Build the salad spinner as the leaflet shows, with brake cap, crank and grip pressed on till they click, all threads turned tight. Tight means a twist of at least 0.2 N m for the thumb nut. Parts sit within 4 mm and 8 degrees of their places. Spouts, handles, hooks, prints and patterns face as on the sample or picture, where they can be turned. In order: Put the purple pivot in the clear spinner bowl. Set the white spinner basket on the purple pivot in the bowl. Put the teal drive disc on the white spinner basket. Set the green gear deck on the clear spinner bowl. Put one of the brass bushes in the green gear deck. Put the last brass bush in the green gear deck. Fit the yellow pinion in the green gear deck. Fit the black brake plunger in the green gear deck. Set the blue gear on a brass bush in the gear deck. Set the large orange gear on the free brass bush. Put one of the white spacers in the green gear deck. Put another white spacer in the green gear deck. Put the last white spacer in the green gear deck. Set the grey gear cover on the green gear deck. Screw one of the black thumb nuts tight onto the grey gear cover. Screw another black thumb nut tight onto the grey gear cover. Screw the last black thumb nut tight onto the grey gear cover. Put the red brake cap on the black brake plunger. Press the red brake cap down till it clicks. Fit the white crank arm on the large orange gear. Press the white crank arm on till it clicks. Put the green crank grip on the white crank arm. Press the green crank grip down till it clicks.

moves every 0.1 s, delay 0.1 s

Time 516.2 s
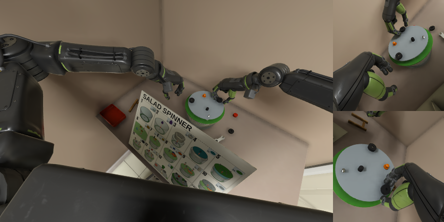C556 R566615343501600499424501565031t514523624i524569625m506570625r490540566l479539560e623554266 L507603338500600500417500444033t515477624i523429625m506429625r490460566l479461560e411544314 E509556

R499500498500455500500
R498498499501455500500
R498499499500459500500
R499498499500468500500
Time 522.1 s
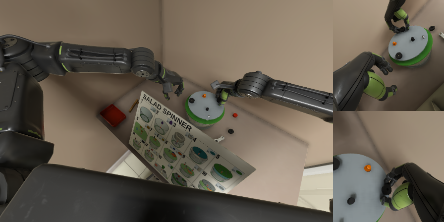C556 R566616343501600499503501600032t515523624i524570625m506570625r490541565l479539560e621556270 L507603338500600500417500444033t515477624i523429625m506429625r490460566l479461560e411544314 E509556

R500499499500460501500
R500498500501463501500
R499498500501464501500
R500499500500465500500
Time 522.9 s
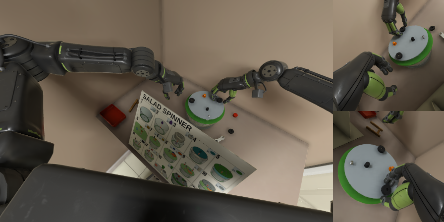C556 R566616343501600499410501544032t515523624i524570625m506570625r490541566l479539560e622557268 L507603338500600500417500444033t515477624i523429625m506429625r490460566l479461560e411544314 E509556

R498499499500455501500
R498498499500460501500
R499499499501471500500
R500499498501485499500
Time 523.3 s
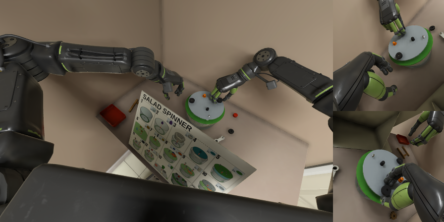C556 R566615343500600500401499484032t515523624i524570625m506570625r490541566l479539560e613561279 L507603337500600500417500444033t515477624i523429625m506429625r490460566l479461560e411544314 E509556

hold
hold
hold
R499499500t500505500i500495500m500495500
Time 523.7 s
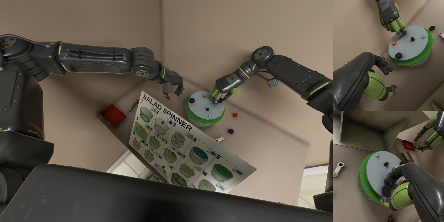C556 R566615343500600500403500476032t515523624i524570625m506570625r490541566l479539560e611561282 L507603337500600500417500444033t515477624i523429625m506429625r490460566l479461560e411544314 E509556

R499498501
Rt500505500i500495500m500495500
Rt500505500i500495500m500495500
Rt500500499i500495500m500495500
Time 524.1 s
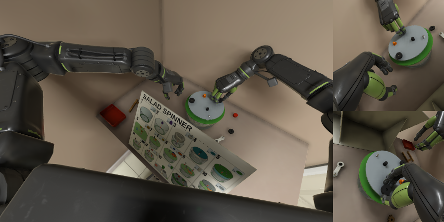C556 R566615343500600500403501476022t515528625i524565626m506565625r490541566l479539560e610561282 L507603337500600500417500444033t515477624i523429625m506429625r490460566l479461560e411544314 E509556

Ri499499500m500495500
Rt501507499i499497499m500498499
R500499499499502500500t502516496i499494498m500496497r500500498l500500498
R500499499500514500500t502521494i499492497m500494496r500500497
R500499499500528500500i499491497r500500497l501500497
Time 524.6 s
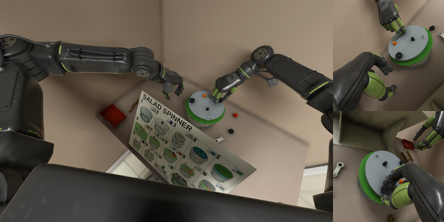C556 R566615343500600500402500480019t515529624i524563626m506562625r490541564l479539559e611561282 L507603337500600500417500444033t515477624i523429625m506429625r490460566l479461560e411544314 E509556

R500499498500538500500i498491497m500492497r500500497e523496473
R500499498500544500500r500500497l501501497
R499498499501545500500t504520494i498490497m499491496r500500497
R499499499501543500500m499490496r500500497l500500498
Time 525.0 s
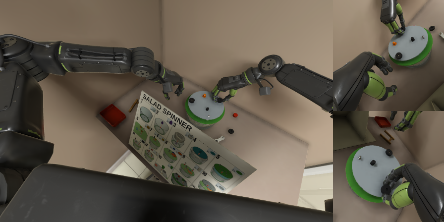C556 R566615343501600499407501537018t513530624i524563625m507563625r490541561l479540555e619560272 L507603337500600500417500444033t515477624i523429625m506429625r490460566l479461560e411544314 E509556

R499498499500540500500r500501497l500500498e511487484
R499498499500537501500i498489497l500500498
R499499500500536501500
R499498500500537500500t504520494r499501498l500501498
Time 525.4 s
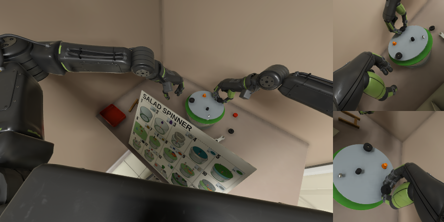C556 R566615343500600500442500582018t514530624i524563626m506562625r490541557l479540553e624555264 L507603338500600500417500444033t515477624i523429625m506429625r490460566l479461560e411544314 E509556

R499499499500538500500
R499499499500541500500
R499499500500545500500
R499499500500548499500
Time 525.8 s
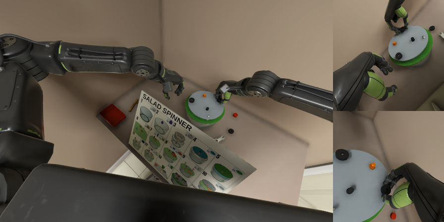C556 R566615343500600499497501600018t514530624i524563626m506562625r490542556l478541551e623556266 L507602338500600500417500444033t515477624i523429625m506429625r490460566l479461560e411544314 E509556

R499499500500548499500
R499499500500548500500
R500499500500549500500
R500499500499546499500e470507530
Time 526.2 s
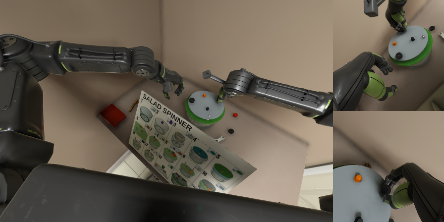C556 R566615343499600501562500578018t514530624i524563626m506562625r490542556l478541551e615560278 L507603338500600500417500444033t515477624i523429625m506429625r490460566l479461560e411544314 E509556

R499499499499540499500e471500527
R499499499499528499500e481493518
R500499499499513500500
Rt505520493m500492496r500501500l500501500
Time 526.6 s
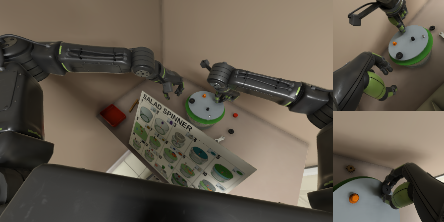C556 R566615343500600501592500539018t514530624i524563626m506562625r490542556l478541551e605561288 L507603337500600500417500444033t515477624i523429625m506429625r490460566l479461560e411544314 E509556

hold
hold
Rt504519494m499492497
Rt502509498i499495499m500496499
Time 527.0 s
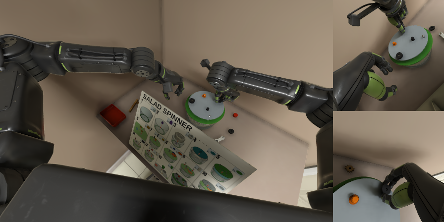C556 R566615343500600500592500538018t515530624i524563626m506562625r490543556l478542551e604560288 L507603337500600500417500444033t515477624i523429625m506429625r490460566l479461560e411544314 E509556

Rt500499500i500501500m500501500
Rt500498500i500502500m500502500
Rt500496500i500504500m500504500
Rt500495500i500507500m500506500r500498502l500499502
Ri500505500r500499504l500499503
Rt501499500m500503500r500497505l501498505
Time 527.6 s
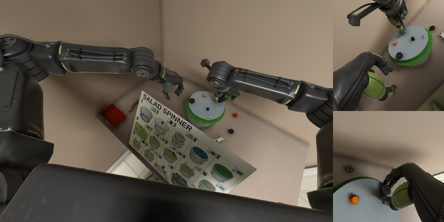C556 R566615343500600500592500538027t514525624i524568626m506567625r490542556l478542552e604560288 L507603337500600500417500444033t515477624i523429625m506429625r490460566l479461560e411544314 E509556

Ri500500499r500499506l501499503
R500499498500492500500
R500499499500478500500r500501503l500500502
R500498499500466500500r500500502
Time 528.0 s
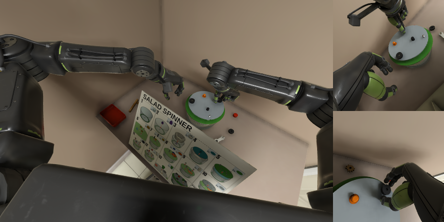C556 R566616343500600500591501542031t515524624i524570625m506569625r490540563l478540556e605560288 L507603337500600500417500444033t515477624i523429625m506429625r490460566l479461560e411544314 E509556

R500498499500458500500r500500502e526490476
R500499499501454500500l501500501
R499499499501452500500r500500501l501500501
R499499498500452501500
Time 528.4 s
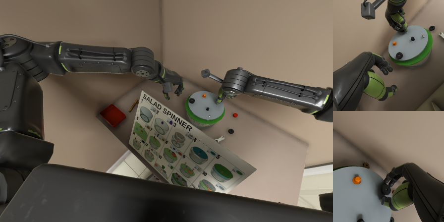C556 R566615343500600499552500585031t515524624i524570625m506569625r490540565l478540558e615557278 L507603337500600500417500444033t515477624i523429625m506429625r490460566l479461560e411544314 E509556

R499499498500453501500l500499501e519491473
R500498499501455501500
R500498500500459501500e509489486
R500498500500462501500
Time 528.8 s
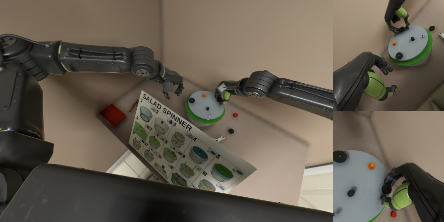C556 R566615343500600499485501599031t515524624i524570625m506569625r490540566l478539559e623553266 L507602338500600500417500444033t515477624i523429625m506429625r490460566l479461560e411544314 E509556

R499498500501464500500
R500500500501465500500
R500499500500465500500
R499498499500462500500e492521511
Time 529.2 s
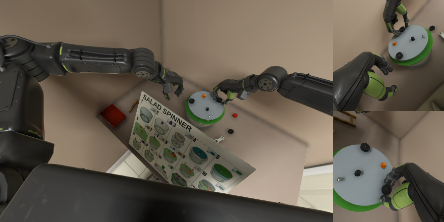C556 R566616343500600500436501577031t515524624i524570625m506569625r490540566l478539559e624553265 L507603338500600500417500444033t515477624i523429625m506429625r490460566l479461560e411545314 E509556

R498499498500459500500
R499500498500456500500
R499498499500454500500
R498499499500458500500
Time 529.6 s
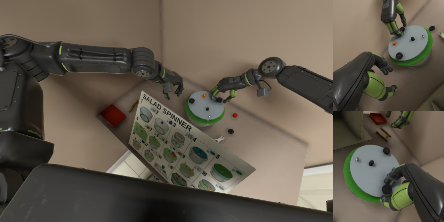C556 R566616343501600500404501528031t515524624i524570625m506569625r490540566l478539559e619560272 L507603338500600500417500444033t515477624i523429625m506429625r490460566l479461560e411544314 E509556

R498499499500466500500
R499498499500480500500
hold
R500499498501499500500
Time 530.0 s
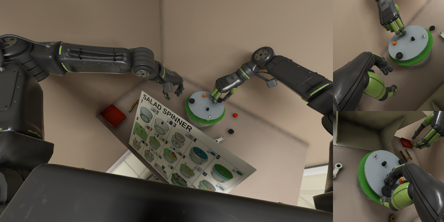C556 R566616343500600499402500479031t515524624i524570625m506569625r490540566l478539559e611562281 L507603337500600500417500444033t515477624i523429625m506429625r490460566l479461560e411544314 E509556

hold
hold
R500499500t500505500i500496500m500495500
R499498501499500499500
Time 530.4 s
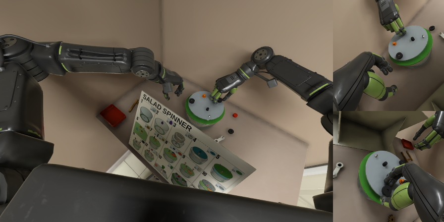C556 R566616343500600500402500478031t515524624i524570625m506569625r490540566l478539559e611562282 L507603337500600500417500444033t515477624i523429625m506429625r490460566l479461560e411544314 E509556

R499498501t500505500m500495500
Rt499500500i500496500m500495500
Rm500499500
Ri500496501
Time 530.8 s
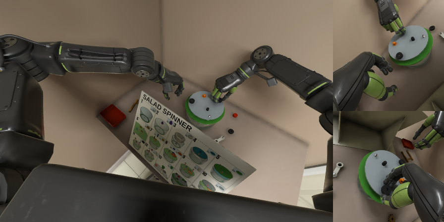C556 R566615343501600499402500478022t515527625i524565625m506564626r490540566l478539559e610562282 L507603337500600500417500444033t515477624i523429625m506429625r490460566l479461560e411544314 E509556

Ri500496501m500501500
R500499499501503500500t500502500i499500500m500499500e502498499
R500499499501516500500t501510498i499497498m500495498r500500499e511497490
R500499499500530500500t501515496i499495497m500493497r500500497l501500497
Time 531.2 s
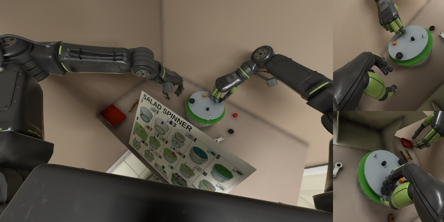C556 R566615343501600500402501483022t515527625i524563626m506564626r490540566l478539559e611561282 L507603337500600500417500444033t515477624i523429625m506429625r490460566l479461560e411544314 E509556

R500499499500542500500t501515496i499493498m500493497
R500499499500548500500r500500497e523492471
R500498499500545501500t502515496i498493498m499492497r500500497l501501498e519484475
R500498499501539500500t502517495i498492498m499491497l501501498
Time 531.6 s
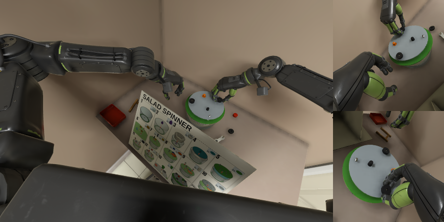C556 R566615344501600499410501543019t514529624i524562625m507564625r490540563l479539556e620559271 L507603337500600500417500444033t515477624i523429625m506429625r490460566l479461560e411544314 E509556

R499499500500536500500t503519494i498491497m499490496r500500497l500501498
R499499500500535500500l500500498
R499499500500535500500i499491497r500501497l500500498e501489499
R500499500500534500500l500501498
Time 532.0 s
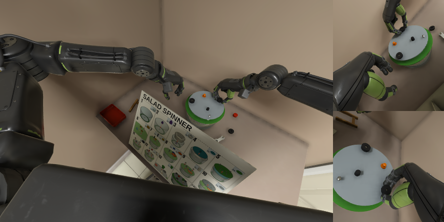C556 R566615344500600499444501583018t515529624i523562625m506563625r490540559l479540553e624554265 L507603338500600500417500444033t515477624i523429625m506429625r490460566l479461560e411544314 E509556

R500499499500536500500
R499498499500540500500t502520494r500501498l500501499
R499498500501543500500
R499499500501547500500e482503527
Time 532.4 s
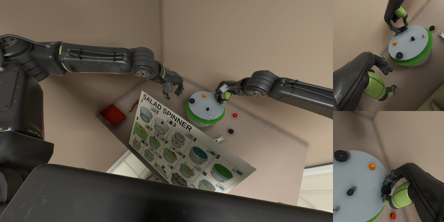C556 R566616343500600499496501600018t515529624i524562625m506563625r490541557l478541552e623553267 L507603338500600500417500444033t515477624i523429625m506429625r490460566l479461560e411544314 E509556

R500499500500552500500r499501499l500501499
R500498500500554500500
R500499500500553499500e467506536
R500499500499547499500
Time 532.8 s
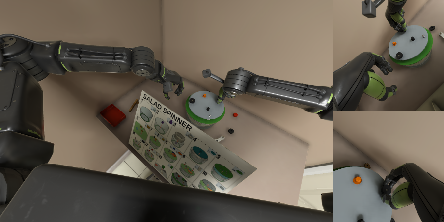C556 R566615344499600501566500575018t514529624i524562625m506563625r490542556l478542551e614555279 L507602338500600500417500444033t515477624i523429625m506429625r490460566l479461560e411544314 E509556

R500498499499538499500
R500498499499522500500
hold
R500499499500501500500t503514496i499495498m500493498r500501500
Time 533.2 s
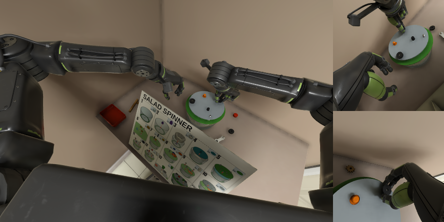C556 R566615343499600500592500539018t514529624i524562625m506563625r490542556l478542551e604558288 L507603337500600500417500444033t515477624i523429625m506429625r490460566l479461560e411544314 E509556

hold
Rt502510498i499496499m500495499
Rt500503499i500498500m500498499r500499500
Rt500499500i500501500m500501499
R500499499t500497500i500503500m500503500
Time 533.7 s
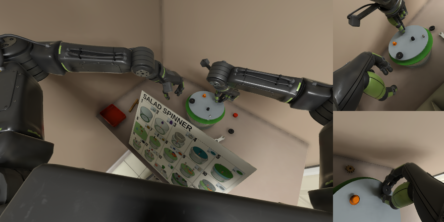C556 R566615344500600500592500539020t514528625i524562625m506563626r490543556l478542551e604558289 L507603338500600500417500444033t515477624i523429625m506429625r490460566l479461560e411544314 E509556

Rt500496500i500506500m500505500
Rt501496500i500506500m500505500r500499502l500499501
Rt501498500r500499506l501498505
Rr500499505l501498507
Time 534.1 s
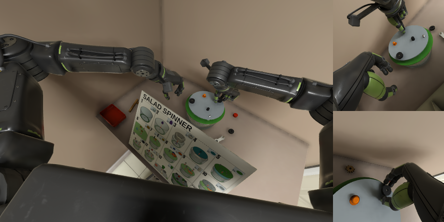C556 R566615344500600500592500539029t514524625i524568625m506568625r490542556l478542551e604558289 L507603337500600500417500444033t515477624i523429625m506429625r490460566l479461560e411544314 E509556

R500499499500496500500
R500499499500483500500r500500502l500500503
R500499499500469500500t500501500r500500502l500500502
R500498499500457500500r500500502e529491474
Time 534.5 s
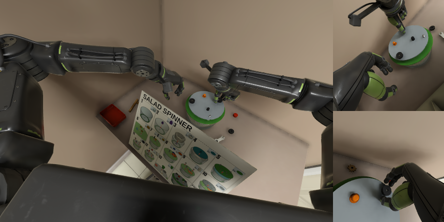C556 R567615344500600500587500549032t515523625i524569625m506570625r490541562l478540558e606557287 L507603337500600500417500444033t515477624i523429625m506429625r490460566l479461560e411544314 E509556

R500498498500450501500r500500502
R500499498500447501500r500500502l501499501e530491465
R499499499501448500500r500500502
R499499499501452501500
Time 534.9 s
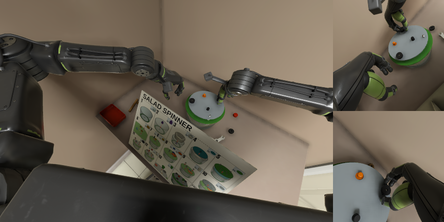C556 R566615344500600499535501594031t515524625i524569625m506570625r490540565l479540559e618554275 L507602337500600500417500444033t515477624i523429625m506429625r490460566l479461560e411544314 E509556

R499500499500455501500e513490481
R500498500500459501500
R500498500500464501500
R500499500500467500500
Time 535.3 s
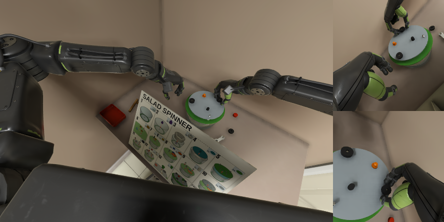C556 R566615344500600499469501595031t515524625i524569625m506570625r490540566l479539560e624550266 L507603338500600500417500444033t515477624i523429625m506429625r490460566l479461560e411544314 E509556

R500499499501467500500
R499499499501466500500
R498499499500466500500e494517509
R498499499500463500500
